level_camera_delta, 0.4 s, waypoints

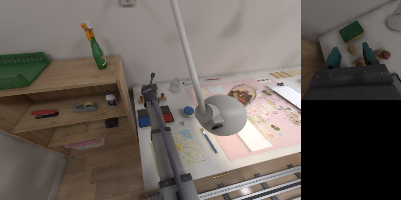R 0 518 583, 8 60 80, 100 0 -10, 60. Base. Camera 618, 0 75 67, 100 0 0

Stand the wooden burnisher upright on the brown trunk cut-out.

R506548524455500504496 B500500500
